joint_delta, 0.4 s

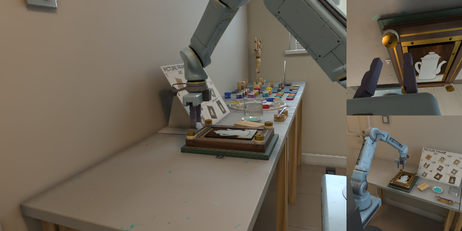R joints -5 33 -31 103 7 58 123, 539 -151 100, 2 0 -100, 7 -100 0, 40. Torso joints 397. Base. Camera 203 691 304, 44 -87 -20, -90 -43 -7

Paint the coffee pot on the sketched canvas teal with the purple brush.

R591456594529446478187500 B500500500
